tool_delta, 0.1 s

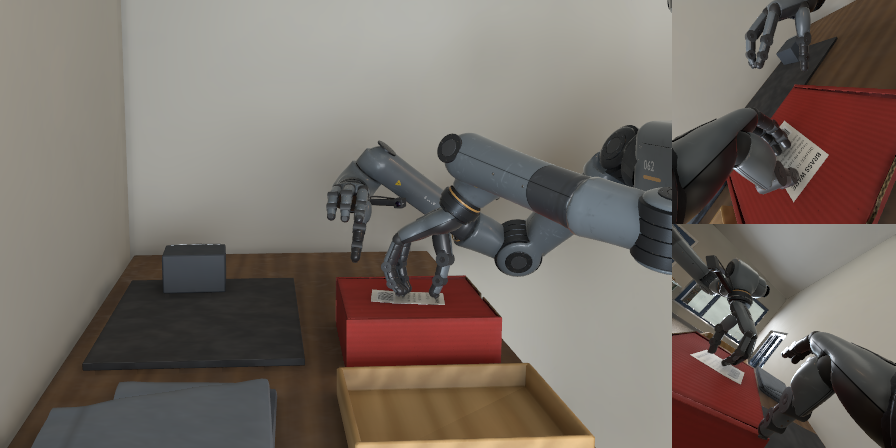R 30 294 1619, -8 68 -72, -7 -73 -68, 96, tips 17 -9 123, 29 102 125, 6 105 125, -18 103 121. L 130 349 1477, -4 100 -2, 93 3 -37, 30, tips 17 -23 124, 26 -70 125, 6 -69 124, -15 -70 121. Base. Camera 454, 0 17 99, 100 0 0

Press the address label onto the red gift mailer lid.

R495481472500500500500t500496499i500503499m500503500r500504500 L499497506500500500499t499499500i500501499m500500500r500500500 B500500500
